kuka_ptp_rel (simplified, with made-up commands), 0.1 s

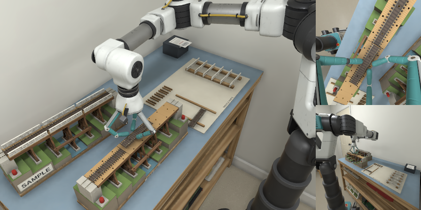R joints 79 39 -85 92 -99 89 -86, 527 -123 146, 0 0 -100, 74 -67 0, 25, tips 0 -24 167, 13 11 165, -13 11 165. Torso joints 485. Base. Camera 500 481 817, -7 -75 -66, -100 9 0

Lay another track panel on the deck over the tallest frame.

PTP_REL {A1 -0.01, A2 -0.15, A3 -0.01, A4 -0.22, A5 -0.02, A6 -0.02, A7 -0.06}
GRIP(10.4)
